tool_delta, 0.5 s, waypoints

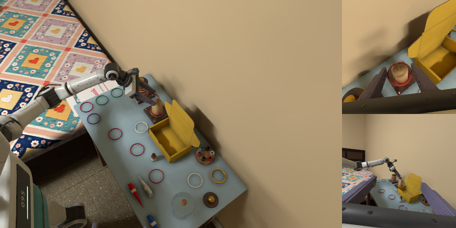R -91 745 131, 4 7 100, 100 0 -4, 128. L -26 967 791, 70 71 6, 9 0 -100, 70. Base. Camera 1871, 6 81 58, 100 -7 0

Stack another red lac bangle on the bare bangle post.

R500500500500500500500 L516500519500501500498
